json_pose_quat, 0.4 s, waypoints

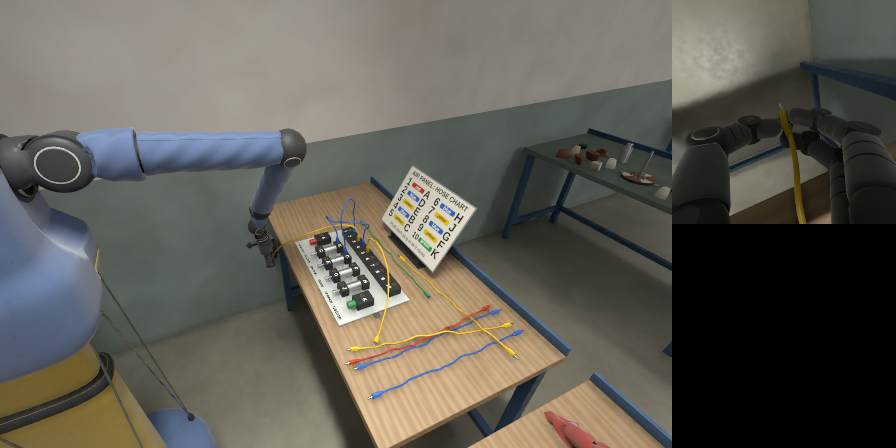R 400 -750 769, 21 -21 -96, 90 -35 27, 2, tips 0 -14 159, 15 14 162, -15 6 158. Base. Camera -889 -530 1847, 75 -33 -57, -42 -91 -2
{"arm": {"position": [0.400, -0.750, 0.769], "rotation": [0.145, 0.820, 0.554, 0.029], "gripper": 0.002, "thumb": [0.000, -0.014, 0.159], "index": [0.015, 0.014, 0.162], "middle": [-0.015, 0.006, 0.158]}, "base": [0.000, 0.000, 0.000]}

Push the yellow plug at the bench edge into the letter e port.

{"arm": {"position": [0.401, -0.751, 0.777], "gripper": 0.000, "thumb": [0.000, -0.013, 0.158], "index": [0.015, 0.008, 0.159], "middle": [-0.015, 0.008, 0.159]}}
